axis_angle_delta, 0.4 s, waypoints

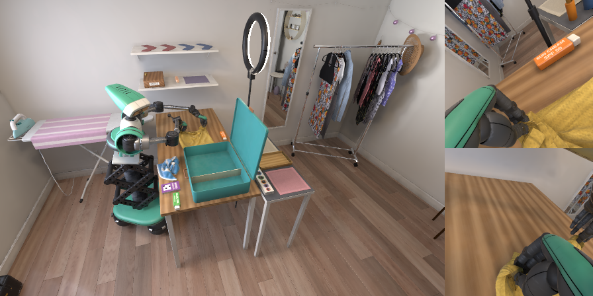R 447 291 853, -19 24 -95, 72 70 4, 0, tips 10 44 121, 20 53 125, 2 53 128, -13 47 121, -27 49 109. L 686 306 852, 0 -1 -100, -100 -8 0, 0, tips 17 -41 125, 24 -53 127, 8 -51 126, -13 -47 121, -28 -49 109. Base. Camera 339 -1525 1895, 23 78 -58, 96 -27 2

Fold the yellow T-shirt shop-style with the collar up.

right position: 0.5 -2.0 4.3; rotation: -0.57 -0.52 -0.64 3.3; thumb: 0.9 3.0 -1.7; index: -0.1 -2.0 -1.0; middle: 0.4 -1.8 -1.0; ring: 0.0 0.0 0.0; little: 0.0 0.0 0.0
left position: 0.1 -2.4 4.1; rotation: -0.02 0.00 -1.00 1.4; gripper: 0.0; thumb: 0.4 -4.0 -2.3; index: -0.6 2.7 -1.2; middle: -0.2 1.3 -0.8; ring: 0.0 0.0 0.1; little: 0.0 -0.1 0.0
base: 0.0 0.0 0.0
